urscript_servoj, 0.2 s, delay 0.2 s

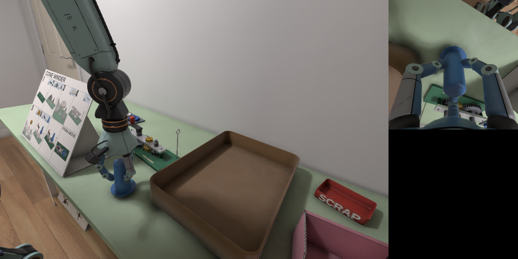R joints 46 32 124 14 20 -134, 263 -292 56, 0 0 -100, 24 97 0, 33, tips 0 -24 146, 22 13 147, -21 12 147. Torso joints 296. Base. Camera -2 -637 403, 81 39 -43, 47 -88 8
servoj([0.7987, 0.5645, 2.1577, 0.2398, 0.3521, -2.3469])
rq_move(196)
set_thumb([0.000, -0.024, 0.146])
set_index([0.022, 0.013, 0.147])
set_middle([-0.021, 0.012, 0.147])
set_torso([0.296])
set_base([0.000, 0.000, 0.0000])

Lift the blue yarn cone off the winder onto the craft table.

servoj([0.7965, 0.5859, 2.1551, 0.2407, 0.3318, -2.3476])
rq_move(223)
set_thumb([0.000, 0.002, 0.132])
set_index([-0.011, -0.007, 0.123])
set_middle([0.013, -0.006, 0.123])
